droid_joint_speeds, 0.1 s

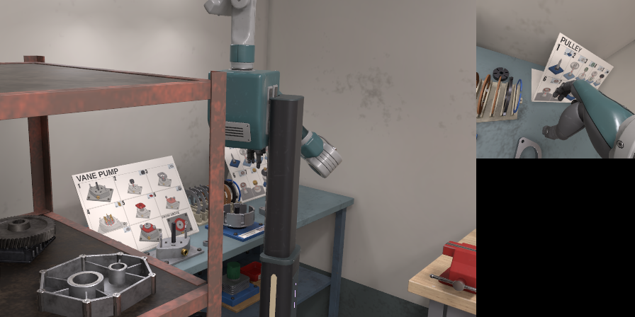R joints -45 13 64 132 37 -73 19, 163 -514 202, 1 -1 -100, 63 -78 2, 66, tips 15 6 124, 24 87 125, 6 88 125, -10 40 66, -21 39 60. Torso joints 899. Base. Camera -484 1477 706, 33 -92 -23, -94 -35 3

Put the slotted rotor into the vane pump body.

[-0.03, 0.17, -0.10, -0.06, 0.13, 0.05, -0.19, 0.31, 0.000, 0.000, 0.000, 0.000, 0.000, 0.000, 0.000, 0.000, 0.000, 0.000, 0.000, 0.000, 0.000, 0.000, 0.000, 0.000, 0.000, 0.000, 0.00]
